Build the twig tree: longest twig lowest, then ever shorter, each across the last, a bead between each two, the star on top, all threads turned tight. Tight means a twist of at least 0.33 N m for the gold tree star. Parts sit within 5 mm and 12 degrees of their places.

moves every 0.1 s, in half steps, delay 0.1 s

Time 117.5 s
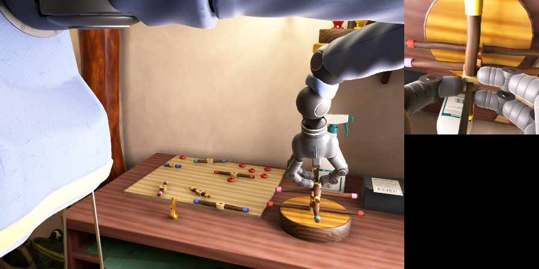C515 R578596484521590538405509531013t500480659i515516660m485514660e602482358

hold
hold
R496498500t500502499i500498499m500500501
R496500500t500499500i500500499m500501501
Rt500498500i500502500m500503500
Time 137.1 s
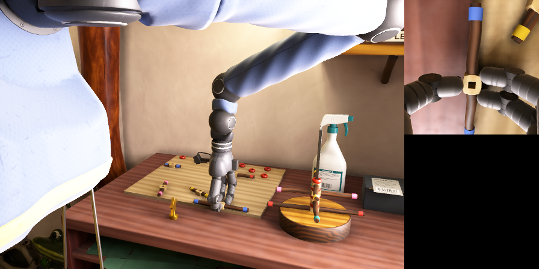C515 R514624507499600500539500592017t500478659i515518660m485517661e586487445

R499492498i500500499
R499484498t500504498i500498499m500498499
R503470496499498498500
R507456496t500503499
R513442495498496496500e508458489
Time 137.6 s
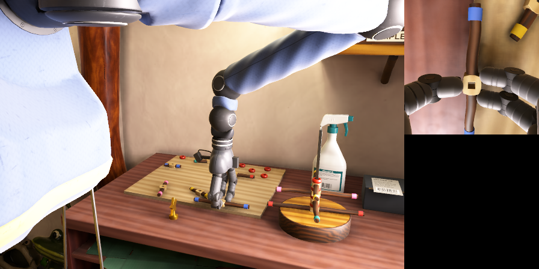C515 R515621506500600500538500592017t500479658i515518660m485518660e587485444

R523428493498494496500e511450481
R531416491496494497500e512448471
R539408489495492496500e514442466
R545404488497490495500e515438459
R550400488499490494500e516438452
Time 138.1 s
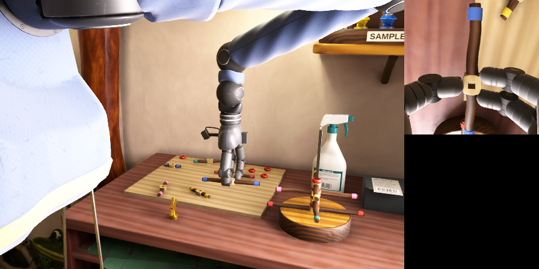C515 R523601504503600499533500594017t500479658i515518660m485518660e590471437

R551404485500490496500e517446442
R551404485501490497500e519452432
R554404486504490498500e519454423
R555406485504488500500
R557406484505488502500
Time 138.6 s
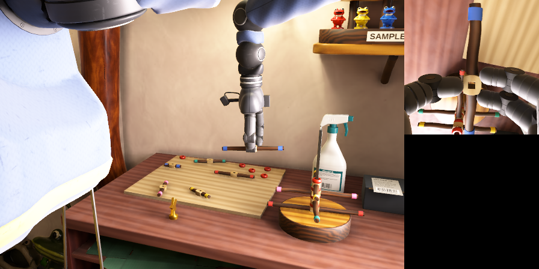C515 R538574501505600501524497597017t500479658i515518660m485518660e595455419

R561410482506492504500
R569418480505496504500e513484408
R578428478500504504500e511488416
R584448479496510505500e505482435
R586474478493514504500e497466454
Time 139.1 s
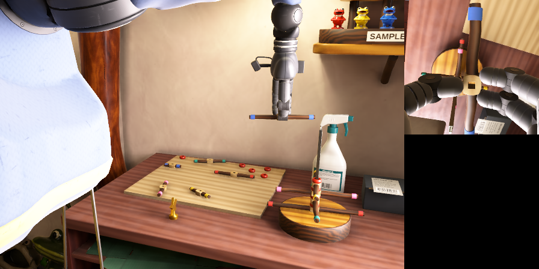C515 R557551495501600506519493598017t500479658i515518660m485518660e599449394

R581490479492514502500e493462472
R567500481493510499500e497484481
R548504484
R530502489496502497500
R515500494
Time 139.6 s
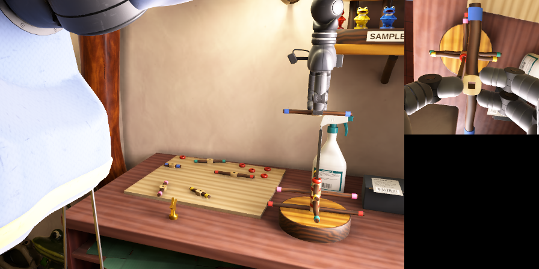C515 R577549490499600501528499596017t500479658i515518660m485518660e599444385

R504498498
hold
hold
hold
R492500488
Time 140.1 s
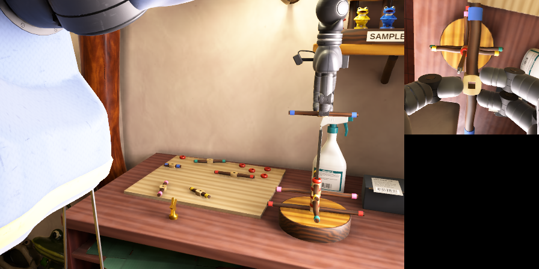C515 R580550489499600500528500596017t500479658i515518660m485518660e599444385

R487504480498502501500
R489514479496504502500
R491522482497502504500
R493522490
R495518496
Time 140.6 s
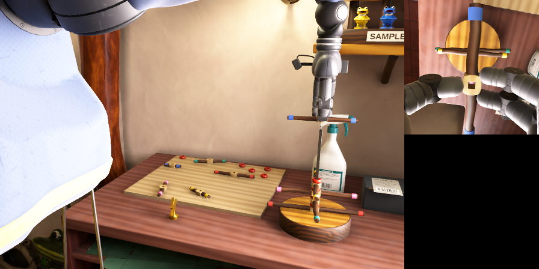C515 R578553485498600498530502595017t500479658i515518660m485518660e600446383

R495514498e500502504
R496510500
R497508499
R496508497
hold
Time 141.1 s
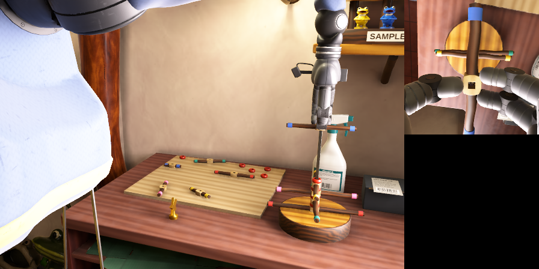C515 R578558485497600498530503595017t500479658i515518660m485518660e600447384

R497498499
hold
hold
R496504500
R496516500
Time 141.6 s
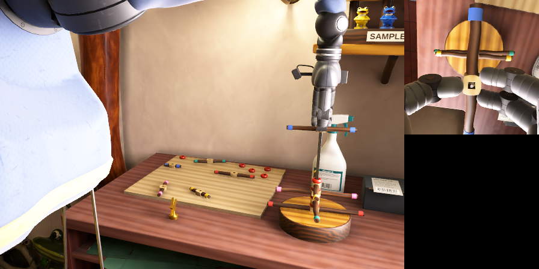C515 R578559485497600498530503595017t500479658i515518660m485518660e600448384

R496528500498500496500
R495536498497500490500
R493540499495500482500
R494540501494500476500
R492540502493500472500e490492573
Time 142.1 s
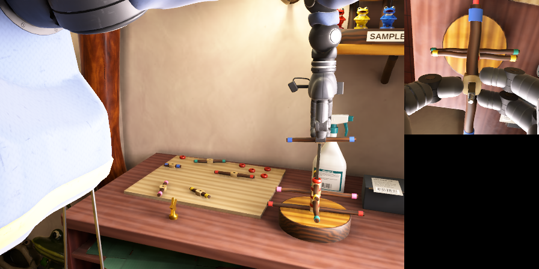C515 R578567485504600496530503595017t500479658i515518659m485518660e600449389

R493538499492500471500
R493538499492498471500
R493540499490498471500
R494544501491500473500e479508594
R495546498493500479500t500502500i500497499m500497499e472498591
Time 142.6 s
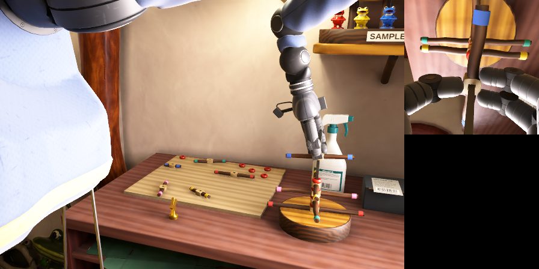C515 R578579485529595488530503595016t500479658i515518659m485518660e596448411

R495542498497500486500e477494568
R496536497498500492500e489506539
R498526496e497516520
R498516496e501514506
R498508496e504510498
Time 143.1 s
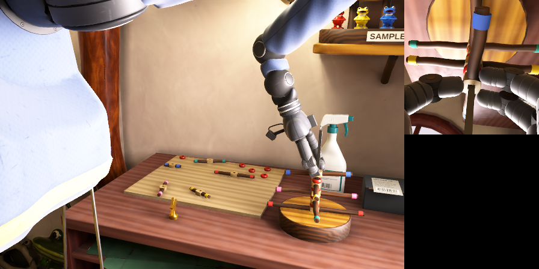C515 R578590485540590484531503595016t500479659i515518660m485517660e591448427

Re502506499
hold
hold
Rt500501499i500499499m500498499
R497498499t500500499i500499500m500499500
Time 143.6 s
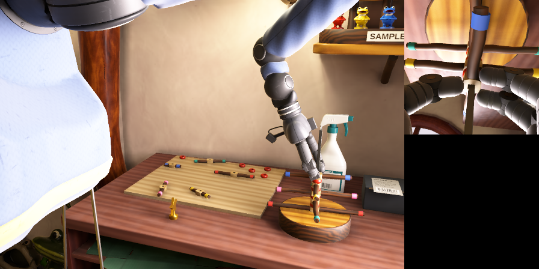C515 R578591485540590484531503595016t500479659i515518660m485517660e591449428

Rt500498500i500502500m500502500
Rt500497500i500503500m500503500
Rt500496500i500505500m500505500
R497498499t500494500i500506500m500508500
Rt500496500i500505500m500506500
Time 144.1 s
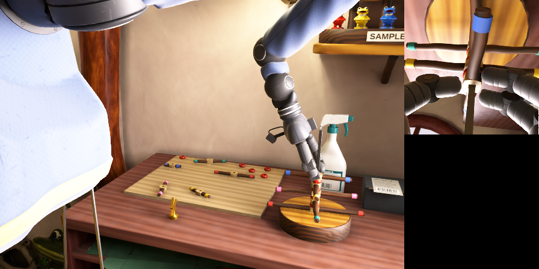C515 R578591485540590484531503595023t500476659i515521660m485521660e591449428

hold
hold
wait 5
R493494499
R486488503
R475480508
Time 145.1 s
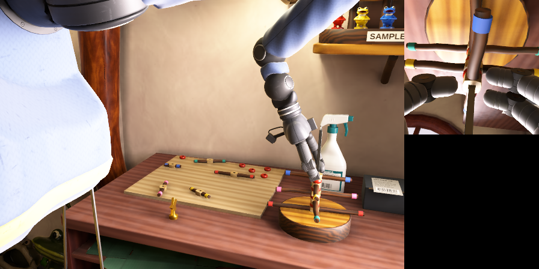C515 R577591485540590484531503595031t500472659i515525660m485526661e591449428

R464474514500498500500
R455470526501494502500
R446466539502488504500e484482526
R443470556504480507500e482482527
R451480575503472510500e489488522
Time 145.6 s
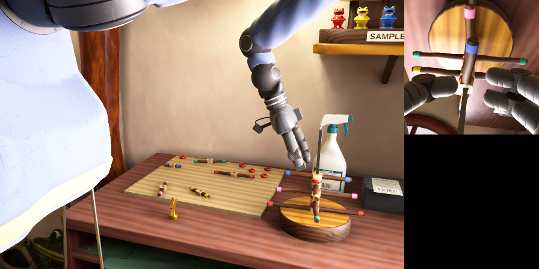C515 R567585491540591487526503597031t500472659i515525660m485526661e588445434

R463492585504466512500e490502521
R472502591505464513500e495510516
R481510595503464514500e498518514
R489514600503464514500e495522521
R492520603502464513500e501544520
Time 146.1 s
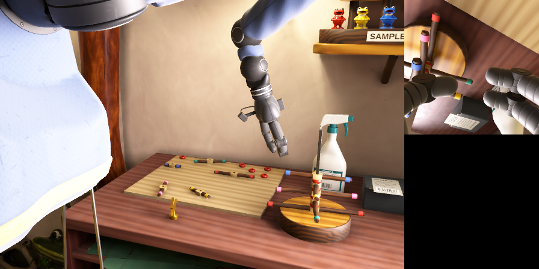C515 R558584515531595500495502600031t500472659i515525660m485526661e584444442

R495524604502466513500e506562517
R498532600502466513500e498554526
R499538599502466513500e488550538
R499542599501468511500e490570537
R501552594499470512500
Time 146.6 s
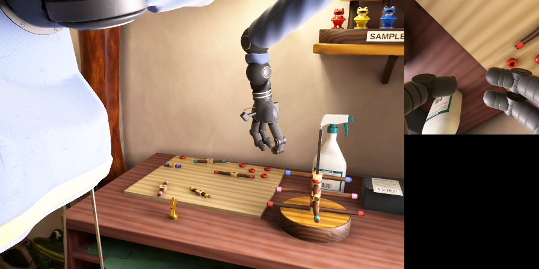C515 R557592544518598508463500593031t500472659i515525660m485526661e581456451

R502564582498472510500
R500568570500476509500
R501566549501482506500
R501560529502488504500
R500548513503494501500e487538518
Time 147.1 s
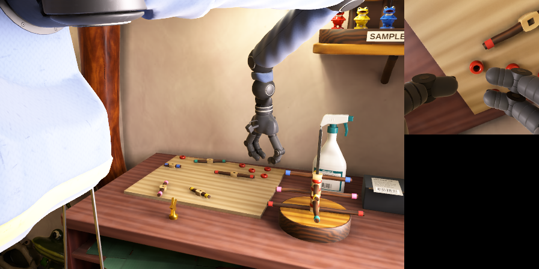C515 R557609565507599508442498581031t500472659i515525660m485526661e574472465

R499534503e492526511
R497518499
hold
hold
hold
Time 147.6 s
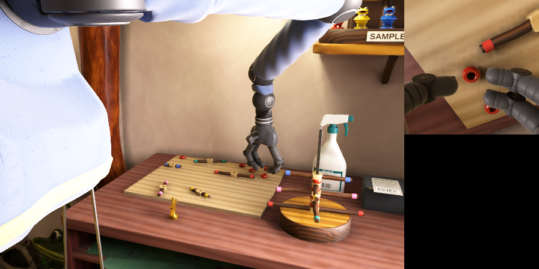C515 R557618567506599509439496579031t500472659i515525660m485526661e572477467

R500504500500498500500
R501510502
R500516500
R499518498
R499514498
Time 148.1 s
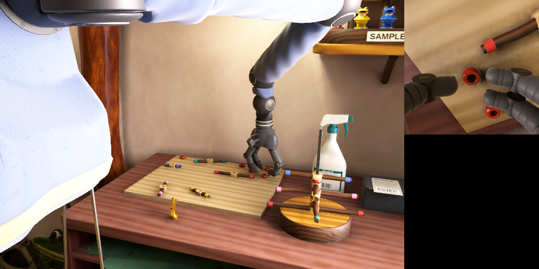C515 R557621568506599509439496579031t500472659i515525660m485526661e571479468

R497506499
R497500499
R497498499
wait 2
Rt500507500i500495500m500494499
hold
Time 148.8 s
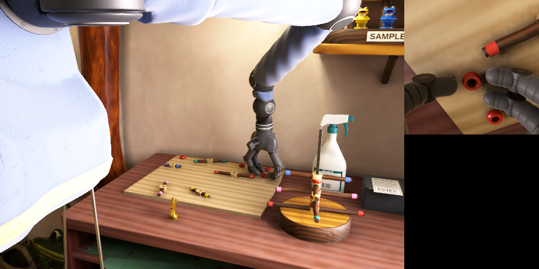C515 R557623568506599509439496579031t500472659i515525660m485526660e571481468

hold
Rt500503500i500495500m500495500
Rt500502500i500496500m500495500
Rt500502500i500496500
Rt500503500i500495500m500495500
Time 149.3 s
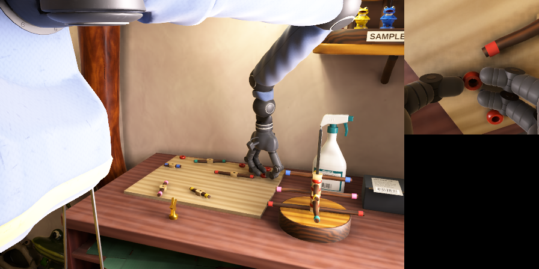C515 R557623568506599509439496579016t500480659i515518660m485517660e571481468

Rt500504500m500495500
Rt500500499i500500499m500500499
Rt500501498i500500499m500500499
R499494498
R498484496
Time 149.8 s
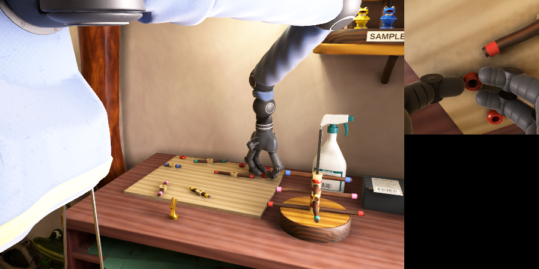C515 R557623568506599509439496579014t500481658i515517660m485516660e571481468

R498472492t500501500i500498500m500498500
R499462485501498497500
R501450475501494497500
R503440467499490498500e521460471
R507430453499488498500t500502499e526446459
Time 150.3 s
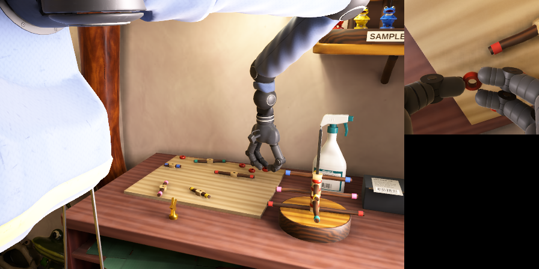C515 R558614563507599510436497577013t500481658i515516660m485515660e575476464

R508426442501484497500e534448444
R510424432501480497500e538450433
R513424428499480498500e539450423
R513426424500480500500e538456420
R513430421500480500500e534458417
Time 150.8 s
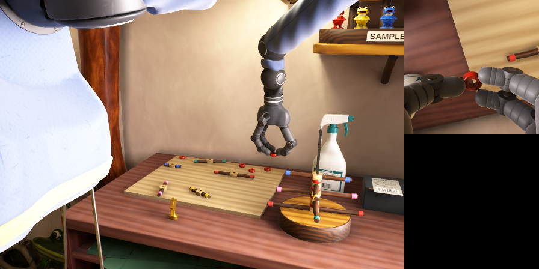C515 R561594546508599513424497565013t500481658i515516660m485516660e585460446

R516430422500480500500
R516430422498480501500
R518430421498480501500
R516430422498480501500e528490405
R517428424496482502500e527504403
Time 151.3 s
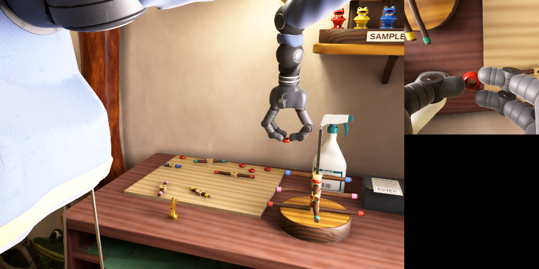C515 R566575525505599516413497549013t500481658i515516660m485516660e594449420

R521426426495482503500e520500409
R521428426495482503500e512488415
R521428426495484503500e509486417
R521434426494486501500e507494422
R522444428494488501500e505500427
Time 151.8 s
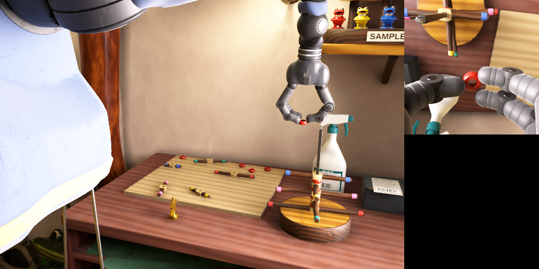C515 R572556504501599514406496534013t500481658i515516660m485516660e599447393

R519460432496490500500e501494432
R515474441e499494442
R508484455497498499500e500502457
R507490470
R502496481498498501500
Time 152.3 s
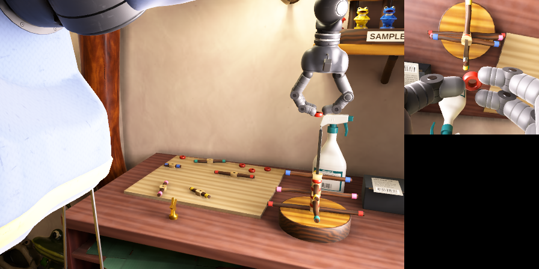C515 R577549488500599512404497528013t500481658i515516660m485516660e599446375

hold
hold
R497496499
hold
R498498496497500499500
R500504491495500496500
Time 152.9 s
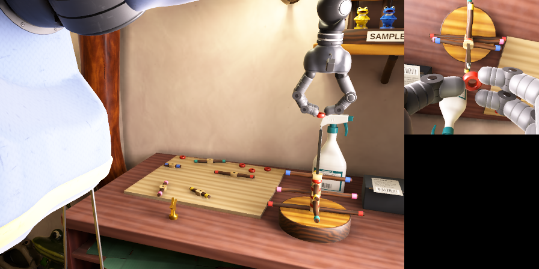C515 R577549487500599511404496528013t500481658i515516660m485516660e600446373

R500512491495500496500
R500518491496500497500
R499522494
R496522497
R497520499
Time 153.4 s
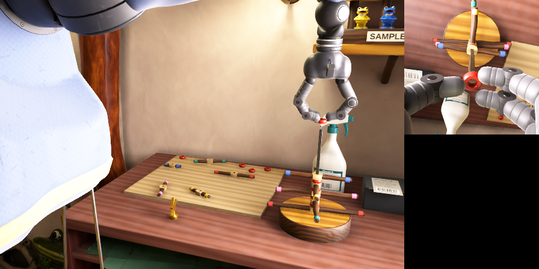C515 R578553485502600508404499528013t500481658i515516660m485516660e600447375

R497516499
R496510497
R495504498
hold
R497496499
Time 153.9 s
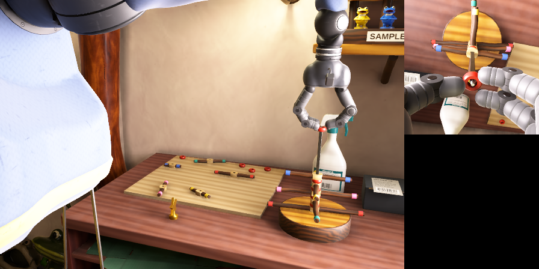C515 R578558485502600508404500528013t500481658i515516660m485516660e600449375

hold
R497502499
R497510499e500500500
R497524499
R497538499
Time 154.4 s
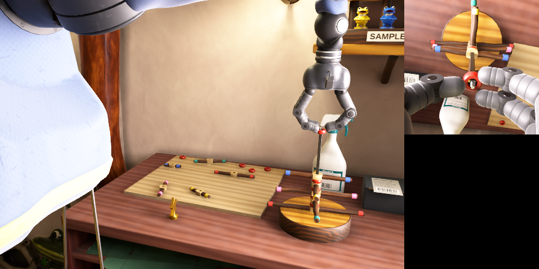C515 R578560485502600508404500528013t500481658i515517660m485516660e600449376

R496550497505500497500
R495552496518500495500
R495548494526500493500e507568427
R495540494529500492500e504576417
R495538496529500492500e500576412
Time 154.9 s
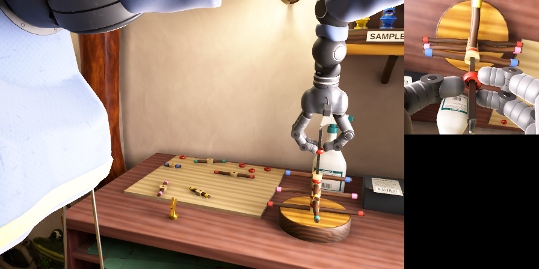C515 R578574485506598521404500528013t500481658i515516660m485516661e602458369

R495538496528500493500e495564420
R495538496523500493500e493550434
R495536496518500495500e493538447
R496528497513500498500e496524466
R495522498e498516483
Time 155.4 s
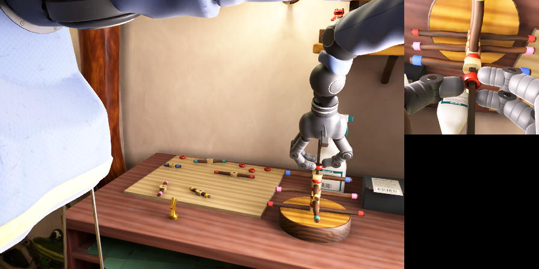C515 R578584484511591539404500528013t500481658i515516660m485516661e601472353

R495512498e497506490
Re499502494
hold
hold
hold
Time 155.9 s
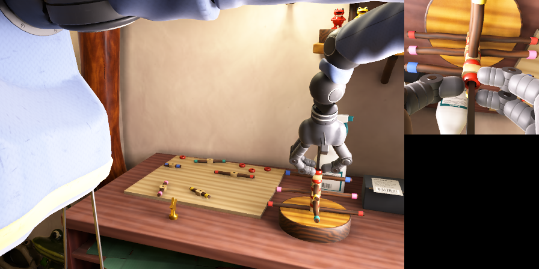C515 R578587484511591541404499528013t500480659i515516660m485516661e601474352

R497498499t500501500m500499499
Rt500500499m500499500
Rt500498500i500502500m500502500
Rt500497500i500503500m500503500
Rt500496500i500506500m500506500
R496496497t500493500i500509500m500509500
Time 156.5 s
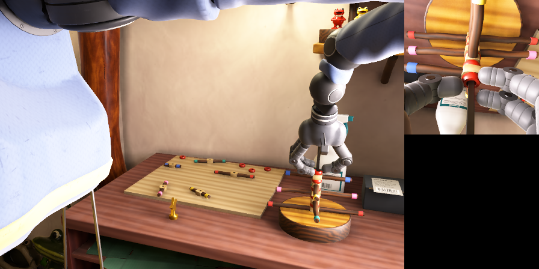C515 R578587484511591541404499528017t500478659i515517660m485518661e601474352

R494492492502502499500t500495500m500507499
R489486488502504499500
R481478481500508500500
R468472478500512500500
R460472487501518502500
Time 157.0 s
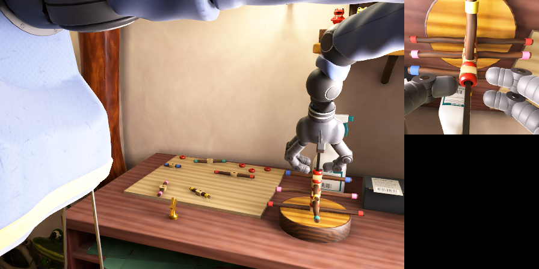C515 R575584481513590541405499532031t500473659i515526660m485526660e600474349

R454476501501524502500
R447484523499530503500
R444492540500534504500
R444498553501534506500e509468632
R448504561501534506500e502464643
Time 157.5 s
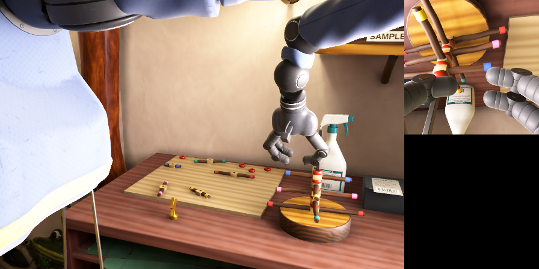C515 R562580486521590538417496556031t500473659i515526660m485526660e602469366

R451508566501536506500e493474652
R453510569501536506500e484482648
R455512575501536506500
R458516580502536504500
R460520584502536504500
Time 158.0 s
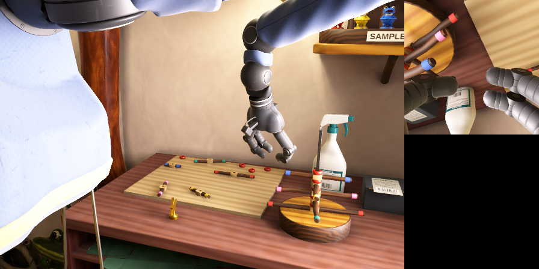C515 R550584506527591530442490581031t500473659i515526660m485526660e599462408

R460524584503534505500
R463526585505534504500e457514612
R466526587505536504500e452516608
R467528589505536504500e449524603
R468530591505534504500e447528595
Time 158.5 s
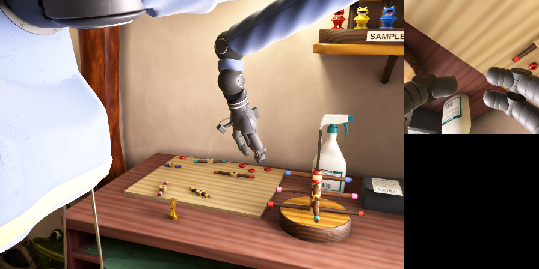C515 R541592530531592522473486595031t500473659i515526660m485526660e586464444

R468532591506534504500
R471534592506534504500
R474538590506534504500
R475540587506534504500
R479544581506532504500e444548565
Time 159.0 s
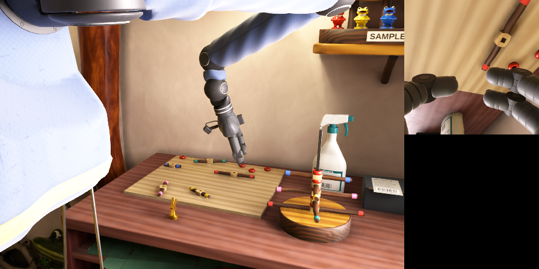C515 R533603555534593515507482598031t500473659i515526660m485526660e570473469

R481546568506530504500e447546554
R487544549505524502500e458546540
R491540531503518501500e467542528
R496532513502510499500e478532518
R498520505502506499500
